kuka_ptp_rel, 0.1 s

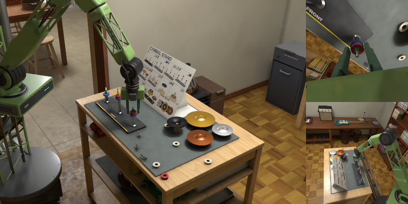R joints 3 37 112 0 31 -115, 789 -42 861, 0 0 -100, 93 36 0, 40. Torso joints 573. Base. Camera 1316 -1473 1805, -25 83 -50, 96 29 0

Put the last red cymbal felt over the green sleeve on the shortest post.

PTP_REL {A1 0.00, A2 -0.75, A3 -0.20, A4 -0.01, A5 0.90, A6 0.01}
